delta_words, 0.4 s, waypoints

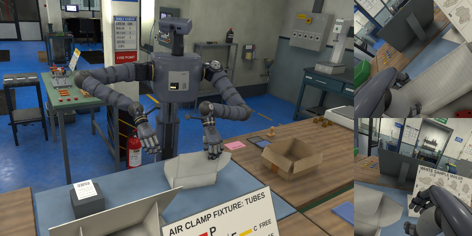R -47 629 1041, 43 88 -20, 18 -30 -94, 28, tips 15 25 124, 21 68 125, 4 69 125, -13 69 122, -27 71 109. L 191 669 1083, 1 100 -2, -32 2 95, 25, tips 15 -29 123, 21 -67 124, 4 -69 125, -12 -67 121, -28 -68 109. Base. Camera 851, 3 41 91, 100 -6 0

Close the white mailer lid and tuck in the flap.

R right 24 down 12 near 26 tipaway 16 ccw 3 tipright 4 open 1t500500500i500501500m500499500l500500500 L right 1 away 1 tipaway 0 close 5t500497499i500502500m500501500r500501500l501501500 B500500500
